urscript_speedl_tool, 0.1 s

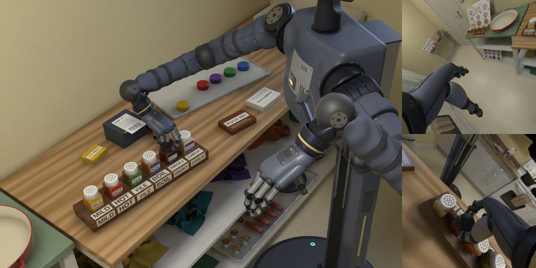R -189 1121 1417, 0 100 0, 89 0 -46, 48, tips 15 15 125, 24 78 126, 6 77 126, -10 40 66, -22 39 60. L 105 774 783, 0 100 0, 96 0 28, 96, tips 15 12 123, 21 -106 124, 4 -106 125, -13 -107 122, -28 -104 102. Base. Camera 1238, -4 61 79, 100 6 0

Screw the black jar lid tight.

speedl(in_tool([0.000, 0.000, 0.000, 0.00, 0.00, 0.00]), a=5) # right
rq_move(169) # right
set_thumb([-0.001, 0.024, 0.000]) # right
set_index([0.000, 0.044, 0.000]) # right
set_middle([0.000, 0.040, 0.001]) # right
set_ring([0.000, 0.000, 0.000]) # right
set_little([0.000, 0.000, 0.000]) # right
speedl(in_tool([0.000, 0.000, 0.000, 0.00, 0.00, 0.00]), a=5) # left
rq_move(0) # left
set_thumb([0.000, 0.000, 0.000]) # left
set_index([0.000, 0.000, 0.000]) # left
set_middle([0.000, 0.000, 0.000]) # left
set_ring([0.000, 0.000, 0.000]) # left
set_little([0.000, 0.000, 0.000]) # left
set_base([0.000, 0.000, 0.00])
